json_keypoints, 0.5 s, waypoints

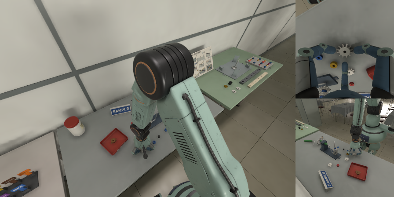R 325 113 18, -1 0 -100, 60 80 -1, 49, tips 0 -33 133, 28 16 133, -28 16 133. Base. Camera 47 182 755, 65 -24 -73, -35 -94 0
{"arm": {"points": [325.2, 113.1, 138.4, 304.0, 85.3, 18.6, 345.2, 140.1, 18.2], "thumb": [0.0, -32.6, 133.0], "index": [28.1, 16.1, 133.0], "middle": [-27.5, 16.0, 133.3]}, "base": [0.0, 0.0, 0.000]}

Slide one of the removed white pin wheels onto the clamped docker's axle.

{"arm": {"points": [324.3, 113.6, 120.0, 303.1, 85.7, 0.2, 344.3, 140.6, -0.2], "index": [27.6, 16.0, 133.6], "middle": [-27.8, 16.1, 133.4]}, "base": [-0.7, 0.3, 0.000]}
